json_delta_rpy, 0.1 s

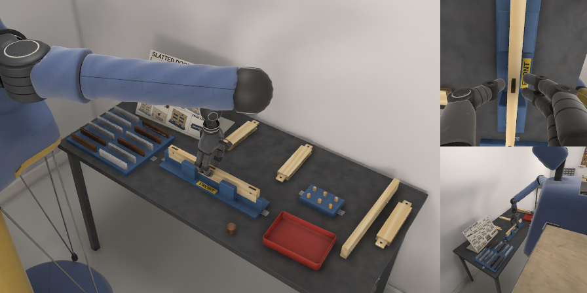R 586 -428 78, 2 1 -100, -100 0 -2, 32, tips 0 -27 176, 15 27 178, -15 27 178. Base. Camera -500 -1289 1331, 61 46 -64, 61 -79 0

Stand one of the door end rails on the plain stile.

{"arm": {"position": {"x": 3.9, "y": -0.1, "z": 12.7}, "rotation": {"roll": 0.1, "pitch": 0.0, "yaw": 1.0}, "grip": 0.32, "thumb": {"thumb_x": 0.0, "thumb_y": -8.0, "thumb_z": 0.0}, "index": {"index_x": 0.0, "index_y": 8.0, "index_z": 0.0}, "middle": {"middle_x": 0.0, "middle_y": 8.0, "middle_z": 0.0}}}
